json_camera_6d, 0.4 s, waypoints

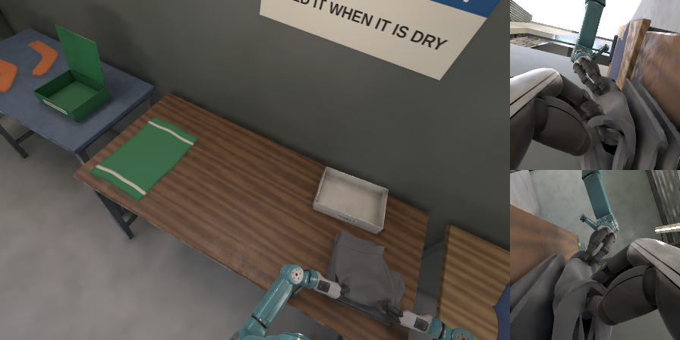R 491 504 1026, -41 -14 90, -84 -34 -43, 0, tips 17 44 122, 21 59 125, 5 54 124. L 318 444 1050, 60 22 77, -74 -22 64, 0, tips 12 -44 122, 22 -57 125, 3 -59 124. Base. Camera 1166, 10 -57 -81
{"right": {"position": [0.491, 0.504, 1.026], "rotation": [-0.365, 0.931, -0.023, -0.837, -0.338, -0.429], "gripper": 0.000, "thumb": [0.017, 0.044, 0.122], "index": [0.021, 0.059, 0.125], "middle": [0.005, 0.054, 0.124]}, "left": {"position": [0.318, 0.444, 1.050], "rotation": [-0.309, 0.951, -0.029, -0.740, -0.221, 0.635], "gripper": 0.000, "thumb": [0.012, -0.044, 0.122], "index": [0.022, -0.057, 0.125], "middle": [0.003, -0.059, 0.124]}, "base": [0.000, 0.000, 0.000]}

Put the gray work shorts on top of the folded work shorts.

{"right": {"position": [0.486, 0.517, 1.031], "rotation": [-0.366, 0.930, -0.028, -0.838, -0.343, -0.423], "gripper": 0.000, "thumb": [0.020, 0.073, 0.105], "index": [0.019, 0.033, 0.113], "middle": [0.005, 0.045, 0.119]}, "left": {"position": [0.314, 0.456, 1.054], "rotation": [-0.310, 0.950, -0.034, -0.745, -0.220, 0.630], "gripper": 0.000, "thumb": [0.020, -0.074, 0.104], "index": [0.020, -0.033, 0.113], "middle": [0.005, -0.047, 0.119]}, "base": [0.000, 0.000, 0.000]}
